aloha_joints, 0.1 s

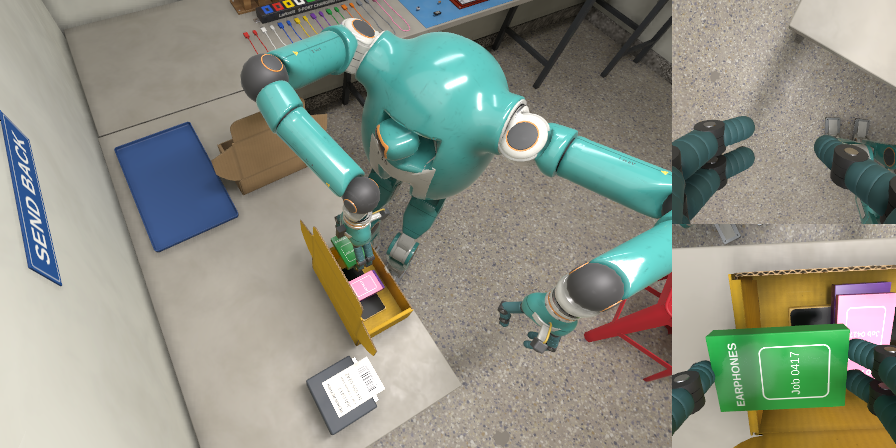R joints 120 33 -94 97 107 -72 19, 415 37 110, 0 0 -100, 42 91 0, 86, tips 0 -54 146, 12 48 147, -12 48 147. L joints 63 105 -39 110 -74 90 -63, 393 432 191, 6 0 -100, -1 -100 0, 40, tips 0 29 145, 12 -28 147, -12 -28 146. Torso joints 461. Base. Camera 782 209 956, -41 -25 -88, -59 81 5
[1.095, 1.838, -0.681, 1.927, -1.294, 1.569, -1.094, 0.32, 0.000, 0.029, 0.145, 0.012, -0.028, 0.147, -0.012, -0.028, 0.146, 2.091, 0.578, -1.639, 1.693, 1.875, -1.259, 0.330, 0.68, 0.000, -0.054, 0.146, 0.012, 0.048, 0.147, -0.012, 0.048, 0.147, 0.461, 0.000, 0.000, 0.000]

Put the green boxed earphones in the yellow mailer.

[1.095, 1.840, -0.681, 1.928, -1.291, 1.567, -1.095, 0.32, 0.000, 0.029, 0.145, 0.012, -0.028, 0.147, -0.012, -0.028, 0.146, 2.077, 0.439, -1.618, 1.468, 1.889, -1.295, 0.247, 0.56, 0.000, -0.048, 0.146, 0.012, 0.044, 0.147, -0.012, 0.043, 0.147, 0.461, 0.000, 0.000, 0.000]
